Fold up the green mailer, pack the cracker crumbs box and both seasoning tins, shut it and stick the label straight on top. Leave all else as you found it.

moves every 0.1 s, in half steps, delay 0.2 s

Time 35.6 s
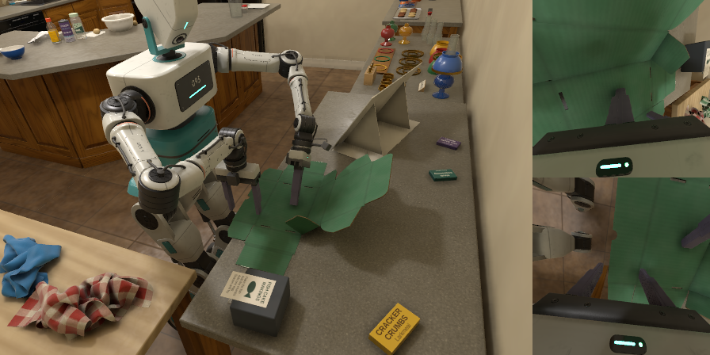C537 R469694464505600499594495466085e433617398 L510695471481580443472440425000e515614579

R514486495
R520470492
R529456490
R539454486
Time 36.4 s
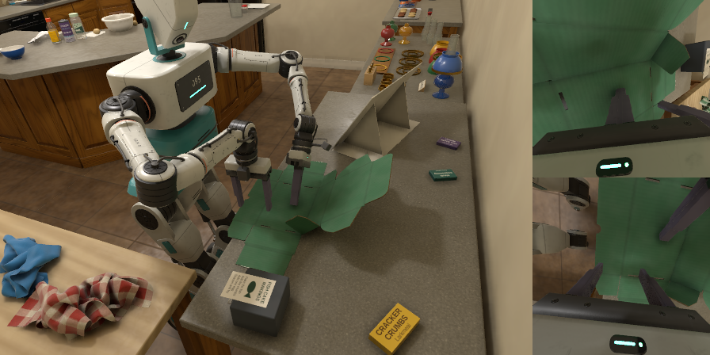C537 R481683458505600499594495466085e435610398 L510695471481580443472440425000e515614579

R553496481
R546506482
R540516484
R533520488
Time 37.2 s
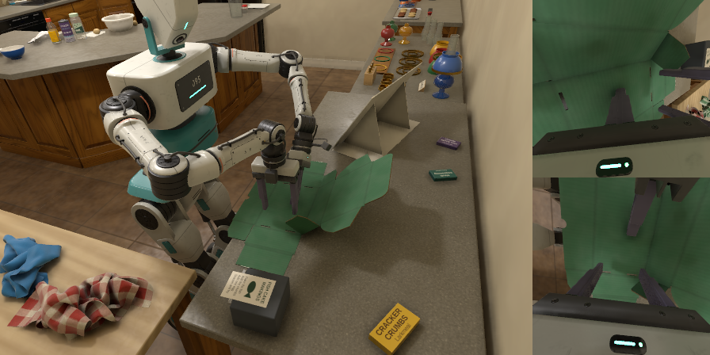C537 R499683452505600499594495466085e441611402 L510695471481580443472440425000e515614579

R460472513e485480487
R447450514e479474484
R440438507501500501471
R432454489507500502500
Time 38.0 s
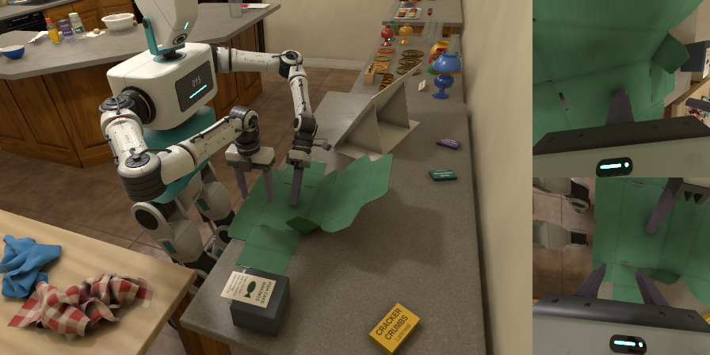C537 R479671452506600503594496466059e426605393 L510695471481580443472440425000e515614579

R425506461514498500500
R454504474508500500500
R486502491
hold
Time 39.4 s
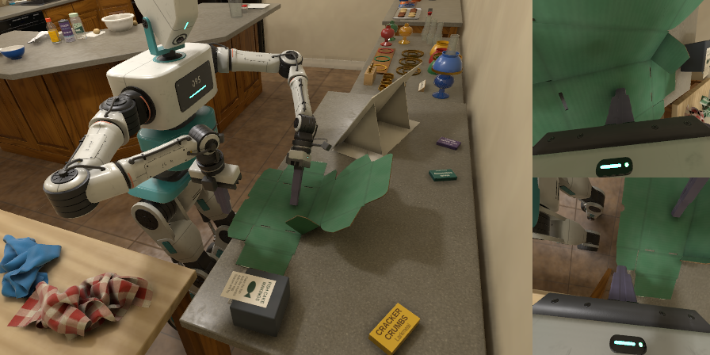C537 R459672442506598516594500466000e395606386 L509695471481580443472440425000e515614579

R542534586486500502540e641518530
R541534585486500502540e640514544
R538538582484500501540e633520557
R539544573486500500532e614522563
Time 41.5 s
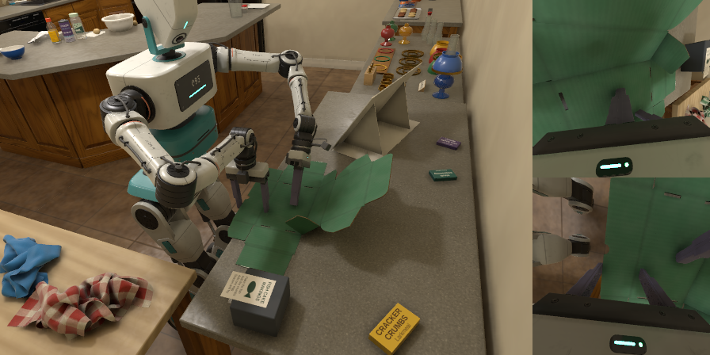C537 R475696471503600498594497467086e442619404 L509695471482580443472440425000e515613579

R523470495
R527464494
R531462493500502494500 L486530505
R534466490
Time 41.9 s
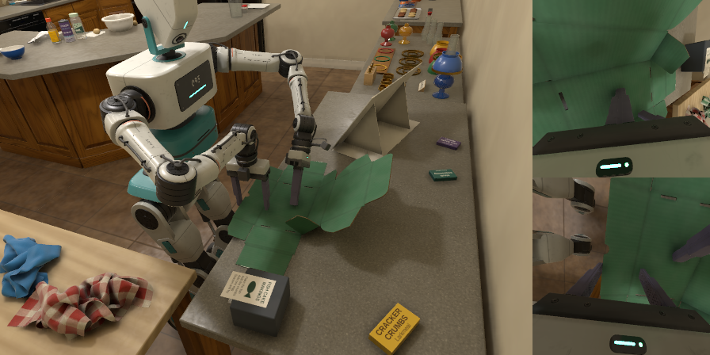C537 R476693470502600498595498467086e442617404 L509695471482580443472440425000e515613579

R536472491 L487530504
R524476494 L490530504
R506478497 L493530504
R476500495 L496530504
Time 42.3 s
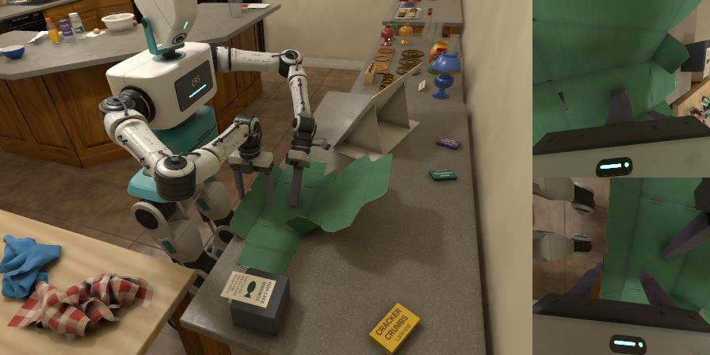C537 R480685469502600498594498467086e443613404 L509695471482580443472440425000e515613579

R448538486
R447562473
R470558462
R493540466
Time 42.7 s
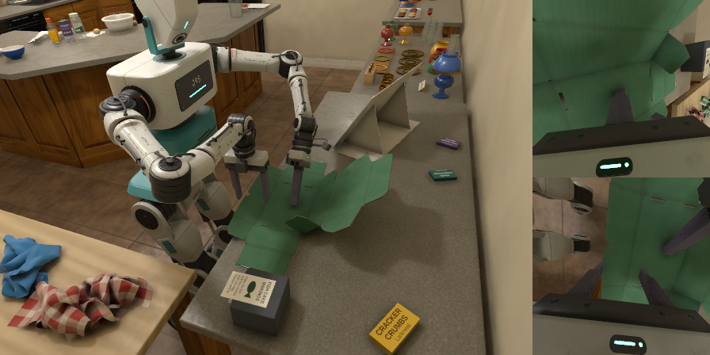C537 R472688467505600498594495467085e436616400 L510695471481580443472440425000e515614579

R508520479
R516502491
R517490495e508488503
R519476494e507478499
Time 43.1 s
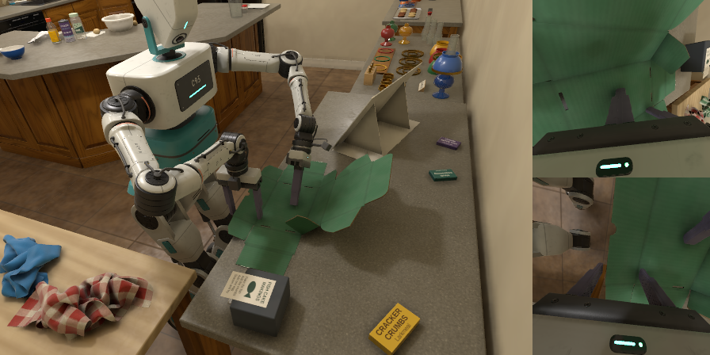C537 R471695462505600498594495467085e432618397 L510695471481580443472440425000e515614579

R524462491
R536454486
R549454482
R557462479
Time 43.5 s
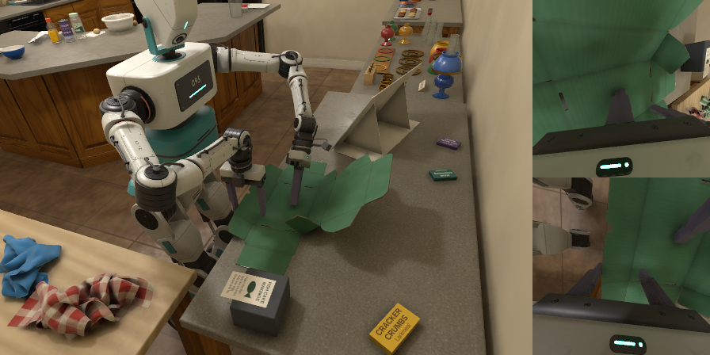C537 R474690460504600499594496467085e433614397 L510695471481580443472440425000e515614579

R566474477
R567486475
R562494478
R554502479
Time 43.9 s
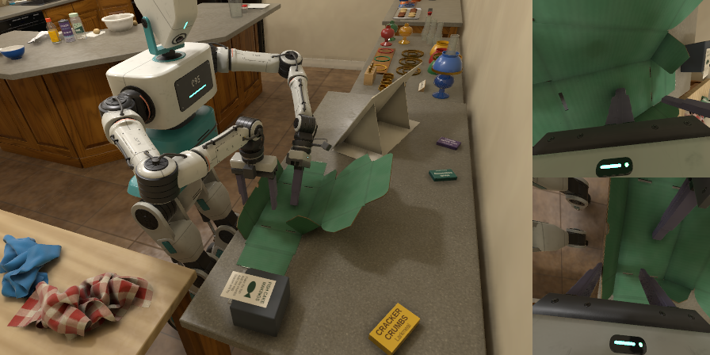C537 R486681456504600499594496467085e437610399 L510695471481580443472440425000e515614579

R549510482
R543516484
R534518487
R524516491
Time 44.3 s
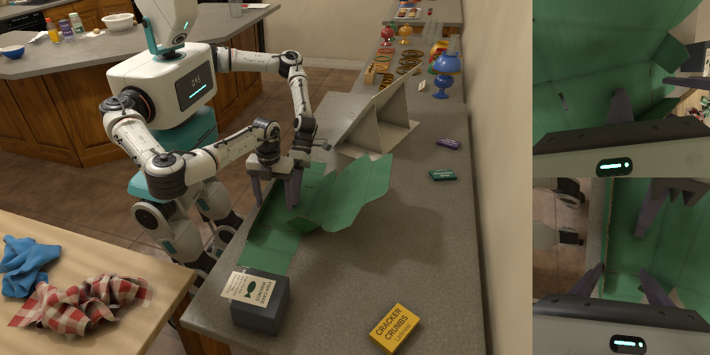C537 R495682453504600499594496467085e440610401 L510695471481580443472440425000e515614579

hold
R494498500
R470484509
R451464513e479478484
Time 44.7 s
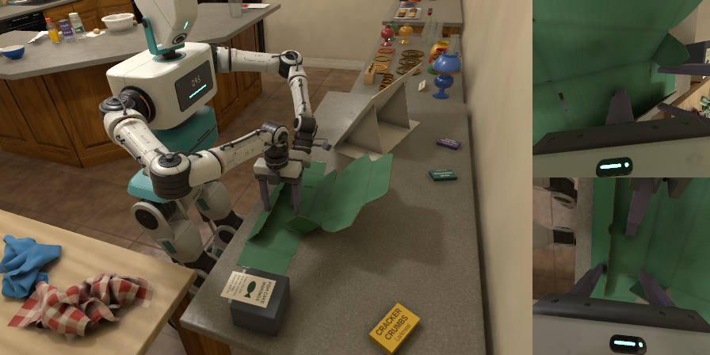C537 R500684451504600499594496467085e441611402 L510695471481580443472440425000e515614579

R444442511e477464481
R438442498506500500471
R427468481510500502500
R422490466514500500460
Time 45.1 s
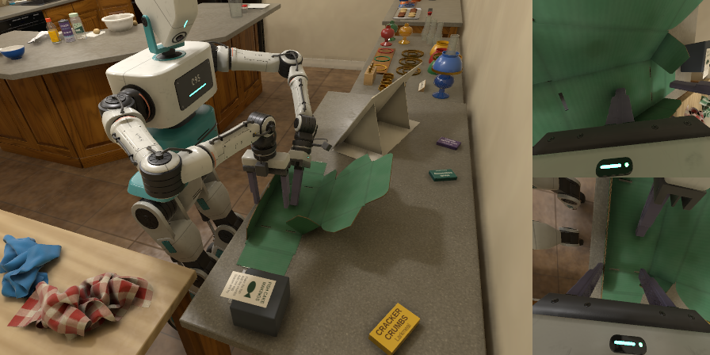C537 R491676454505600498594494467085e437607399 L510695471481580443472440425000e515614579

R418504459517500501460
R418506456517500501460
R418506456516498502460
R437506468511498500460
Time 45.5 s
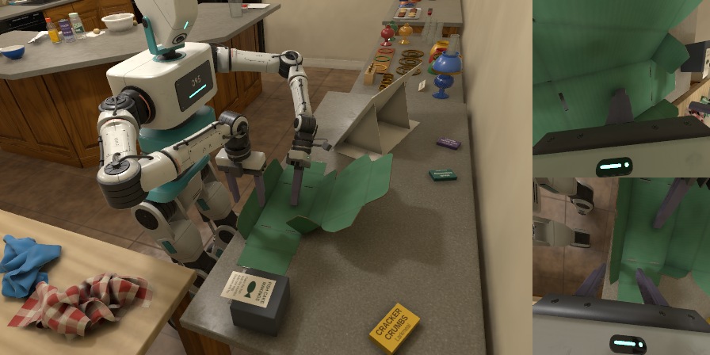C537 R471672446506599509594497466048e409606387 L510695471481580443472440425000e515614579

R472504485506500500500
R496502496
hold
hold
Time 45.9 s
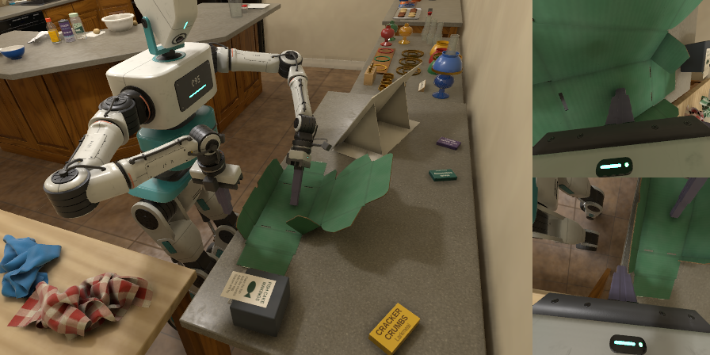C537 R460672441507598516594499467000e395606386 L510695471481580443472440425000e515614579

hold
R500532497
R500562497
R500572497
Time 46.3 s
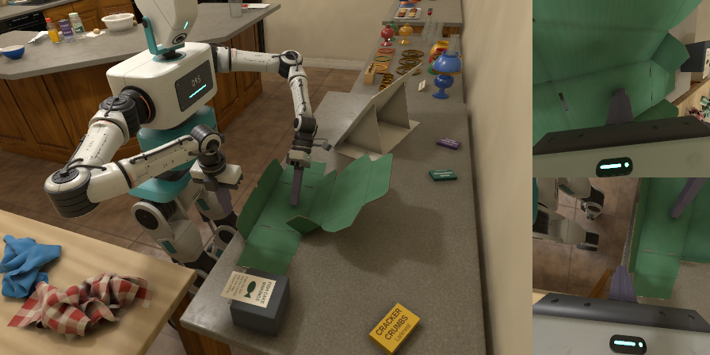C537 R461672441506598516594499467000e396606386 L510695471481580443472440425000e515614579

R507566496500498500500
R532540487
R556512478e537500501
R562492478
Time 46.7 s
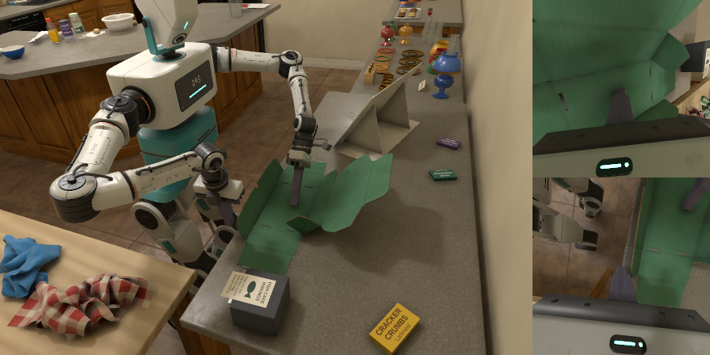C537 R461686441506598516594500467000e396610386 L510695471481580443472440425000e515614579

R557484482
R557482496
R559480510
R554482529
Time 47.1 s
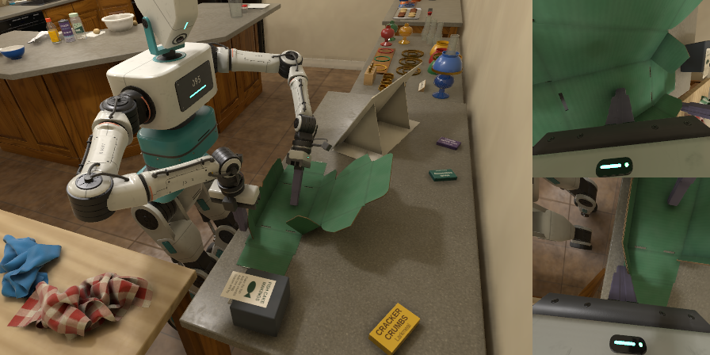C537 R472686437506599516595500467000e405610387 L510695471481580443472440425000e515614579

R548486543
R537490548
R524496549
R511504553
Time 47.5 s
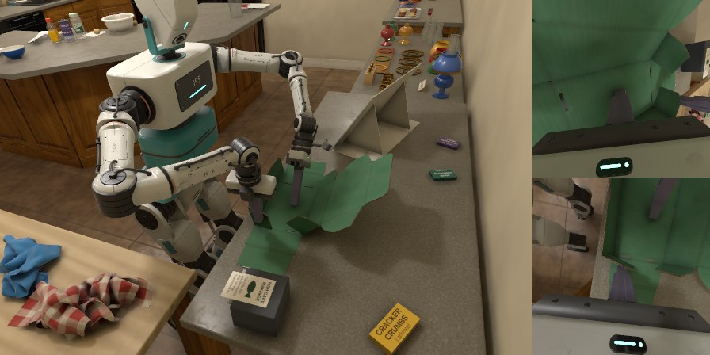C537 R483682443506599516595500467000e418611390 L510695471481580443472440425000e515614579

R500508555
R488512552e520504509
R483516543e514500506
R488512525e506504503
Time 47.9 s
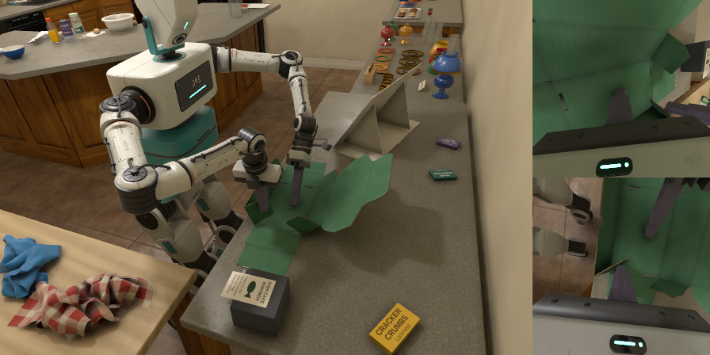C537 R486681454506599516595500467000e426612393 L510695471481580443472440425000e515614579

R501500504501506501514e501504501
R527470488501530504500e514486506
R550444478500554508528
R551442463500566508500
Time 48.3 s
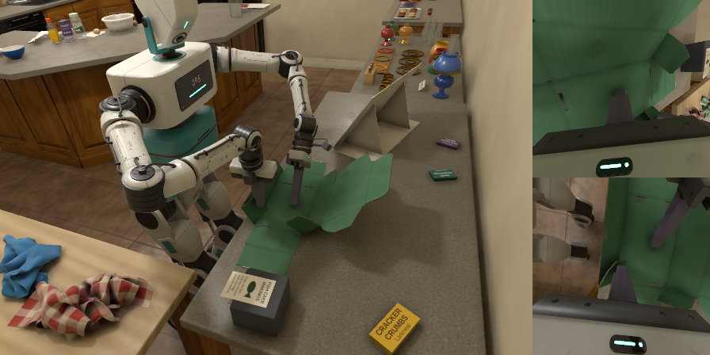C537 R484683460506599516594500466000e428612394 L510695471481580443472440425000e515614579

R539460447500568508540
R518484426498568510523
R502506411498568510517
R490522405498568507500
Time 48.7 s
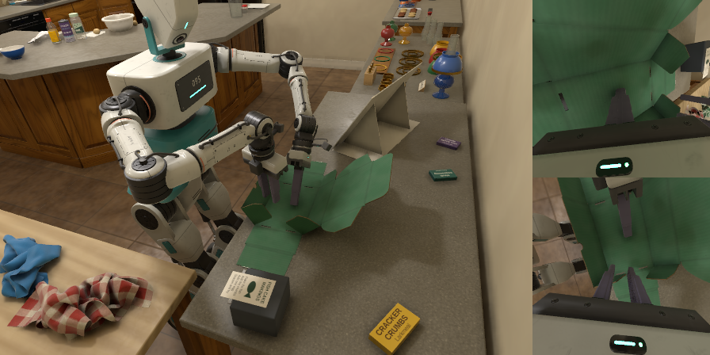C537 R493672453507599513569504427040e431607395 L510695471481580443472440425000e515614579

R485530405497566508514e454498480
R482542410498566510500
R479550416498568510514
R474556420497568508500
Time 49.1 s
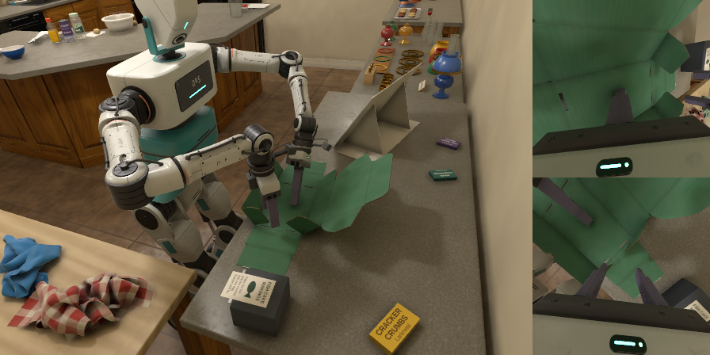C537 R491675433505600508523506403071e422607391 L510695471481580443472440425000e515614579

R477558426498562507500
R486558456498538504500
R496554487
R504534502
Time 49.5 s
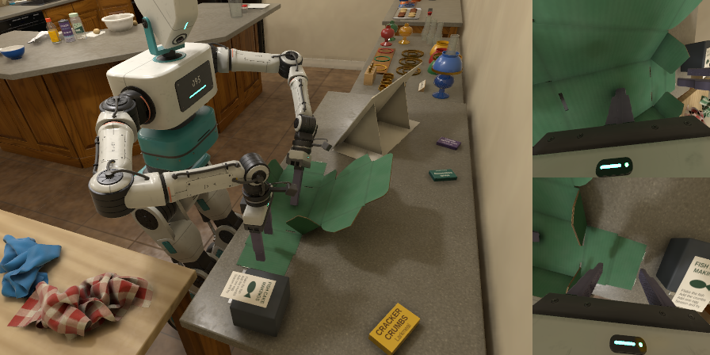C537 R485688414502600505469505405085e413612389 L510695471481580443472440425000e515614579

R504512502500500500500
hold
R501502499
R501504499
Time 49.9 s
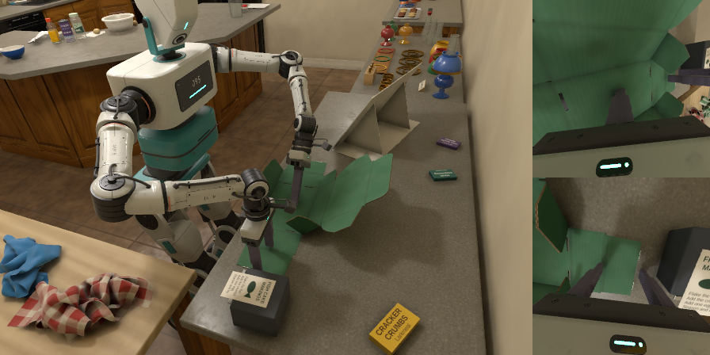C537 R485693414502600504467505406085e414613389 L510695471481580443472440425000e515614579

R501514501
R501522507
R505516511 L494530503
R507506513 L493530501
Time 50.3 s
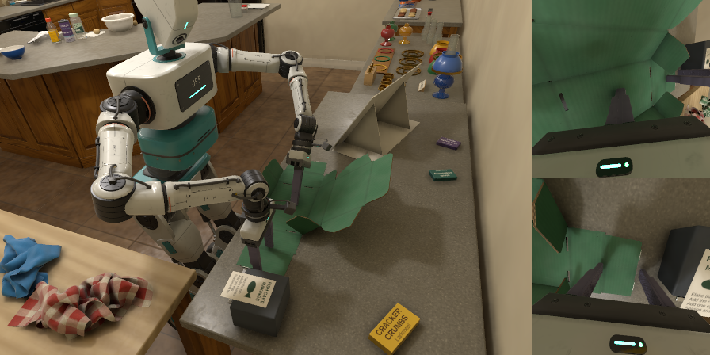C537 R485696415502600504467505406085e414614389 L510695471481580443472440425000e515614579

R508502514 L492530497
R507500513 L490530495
R508492514 L489530494
R508484514e506488500
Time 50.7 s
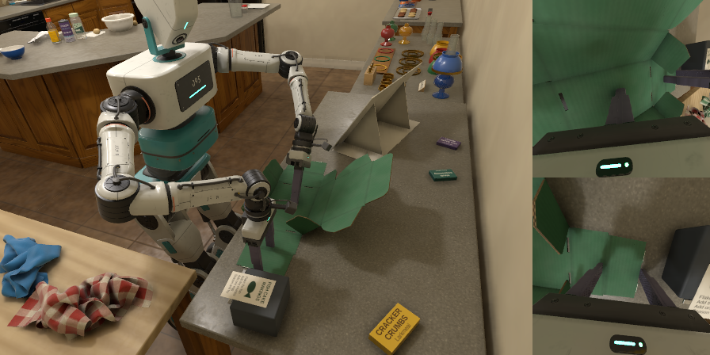C537 R486696416501600503466503406086e415615390 L510695471481580444472440425000e515614578

R509472519
R511464523 L490530495
R512462530
R514464536
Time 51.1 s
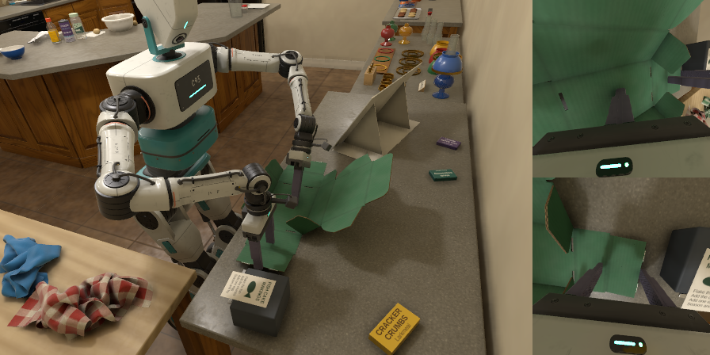C537 R486691417501600502466502406086e416612390 L510695471481581444472441424000e515613578

R516470540 L492530497
R516476537
R508480520 L493530501
R500488494 L494530503
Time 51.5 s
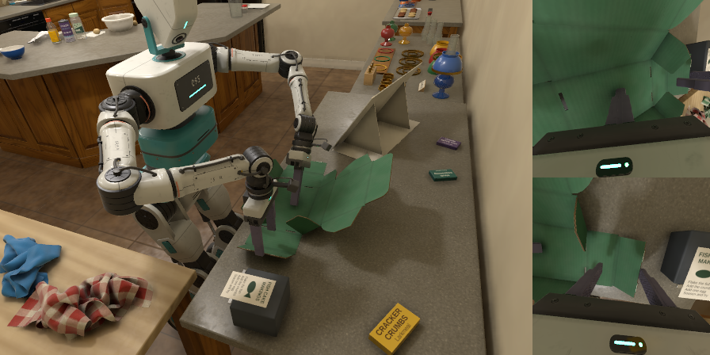C537 R488683421501600501466501406086e418610390 L510695471481581444472441424000e515614578

R487526457 L494530505
R478566436
R486574456
R498560489
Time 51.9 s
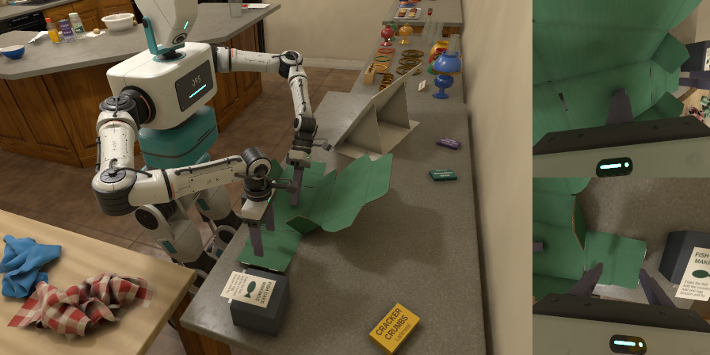C537 R485687415502600504467504406085e414611389 L510695471481580443472440425000e515614579

R505534509e511504503
R508512512e514498503
R508492512
R507482513
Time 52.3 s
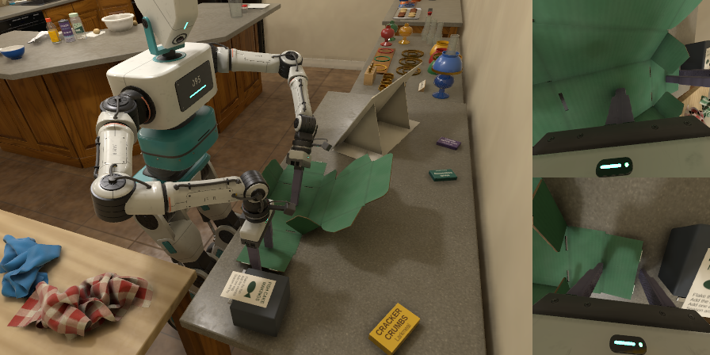C537 R485695415502600504467505406085e414613389 L510695471481580443472440425000e515614579

R509466519
R512456527500500500495
R514456539
R517464544501500501469
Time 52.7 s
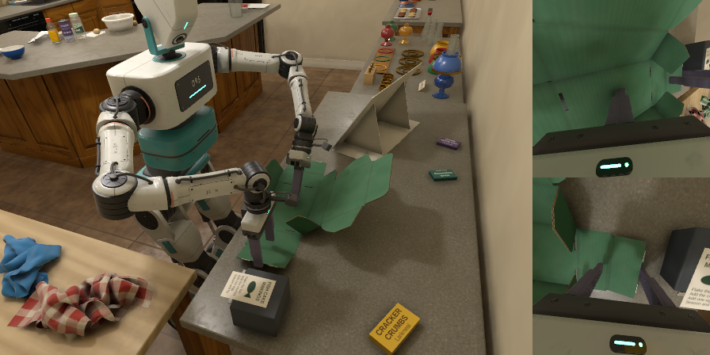C537 R486689417502600503466504406085e415612389 L510695471481580443472440425000e515614579

R514476536499498501500
R511486520499498501460
R507492510499500501464
R503496503499500501469
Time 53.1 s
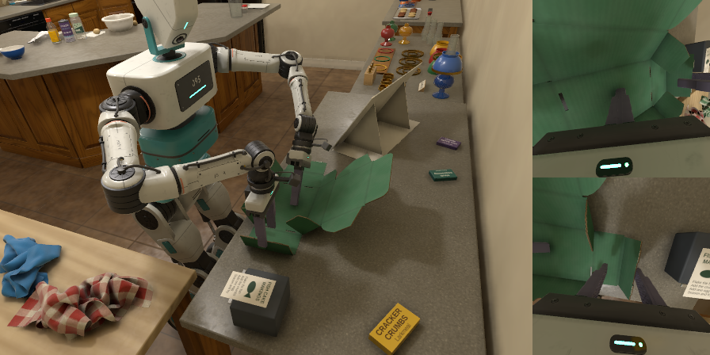C537 R489682424501600501467501406053e420609391 L510695471481580443472440425000e515614579

R500498494
R498498489500500500485
hold
hold
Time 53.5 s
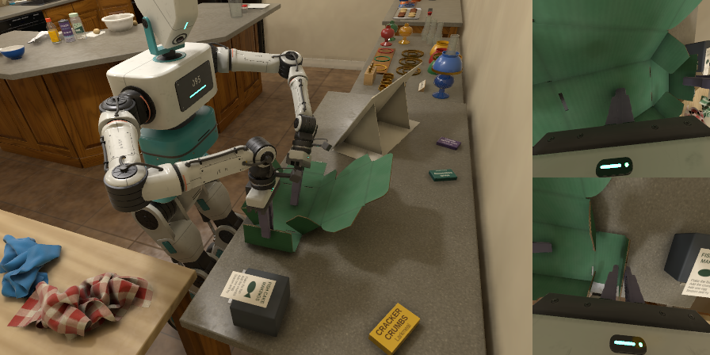C537 R489680424500600500467500406005e422609391 L510695471481580443472440425000e515614579

R501502499
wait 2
R501490499
R501474501
R504464507
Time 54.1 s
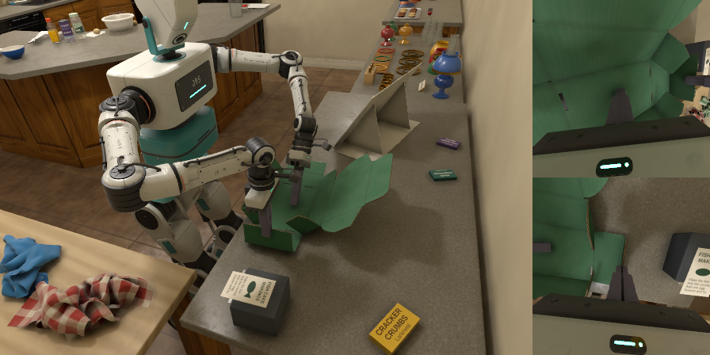C537 R488680424500600500467500406002e421609391 L510695471481580443472440425000e515614579

R507460513
R508458520e520476506
R510458526
R513460534
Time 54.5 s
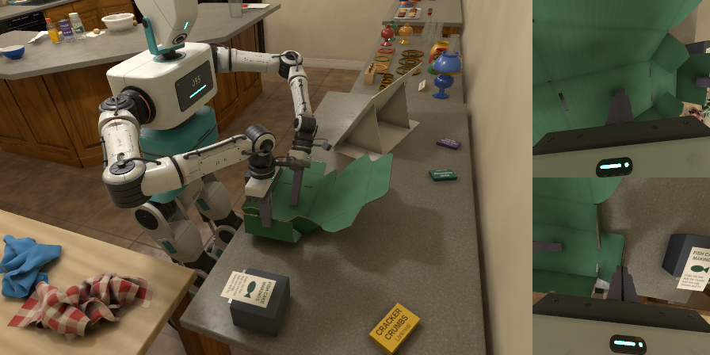C537 R489672427501600501467501406002e422606391 L510695471481580443472440425000e515614579

R516464540
R517470544
R517478544
R513484529
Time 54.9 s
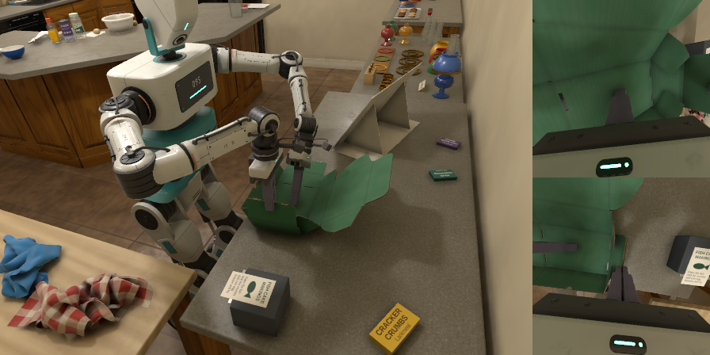C537 R492664435500600500467500406002e428603394 L510695471481580443472440425000e515614579

R504492507
R494502476
R485512451
R483522447
